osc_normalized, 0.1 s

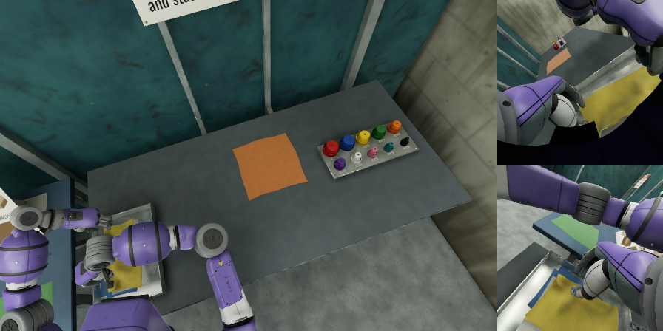R 441 193 103, 0 0 -100, 0 100 0, 28, tips 15 25 125, 24 69 125, 6 68 125, -10 40 66. L 610 193 103, 0 -1 -100, 1 100 -1, 28, tips 15 -25 124, 24 -68 125, 6 -69 125, -10 -41 66. Base. Camera 206 -297 989, 46 -7 -88, -30 -95 -8

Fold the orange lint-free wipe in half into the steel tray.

[0.000, 0.000, 0.000, 0.000, 0.000, 0.000, 0.41, 0.000, 0.000, 0.000, 0.000, 0.000, 0.000, 0.000, 0.000, 0.000, 0.000, 0.000, 0.000, 0.000, 0.000, 0.000, 0.000, 0.000, 0.000, 0.40, 0.000, 0.000, 0.000, 0.000, 0.000, 0.000, 0.000, 0.000, 0.000, 0.000, 0.000, 0.000, 0.002, -0.009, 0.000]
